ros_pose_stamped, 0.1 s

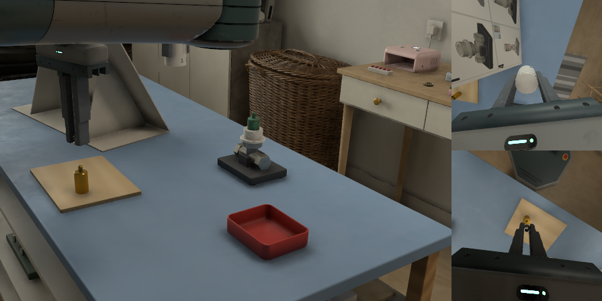R 434 96 116, 0 0 -100, -35 94 0, 13. L 757 326 198, 0 0 -100, 94 33 0, 49. Camera 138 -801 457, 52 77 -37, 83 -55 3
right_pose: {position: {x: 0.4343, y: 0.0956, z: 0.1160}, orientation: {x: 0.178, y: -0.984, z: -0.001, w: 0.000}}
right_gripper: {position: 0.0130}
left_pose: {position: {x: 0.7566, y: 0.3262, z: 0.1975}, orientation: {x: -0.577, y: -0.817, z: -0.001, w: 0.001}}
left_gripper: {position: 0.0489}

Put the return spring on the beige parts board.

right_pose: {position: {x: 0.4339, y: 0.0963, z: 0.1032}, orientation: {x: 0.178, y: -0.984, z: -0.001, w: -0.001}}
right_gripper: {position: 0.0085}
left_pose: {position: {x: 0.7563, y: 0.3267, z: 0.1979}, orientation: {x: -0.577, y: -0.817, z: -0.001, w: 0.001}}
left_gripper: {position: 0.0391}
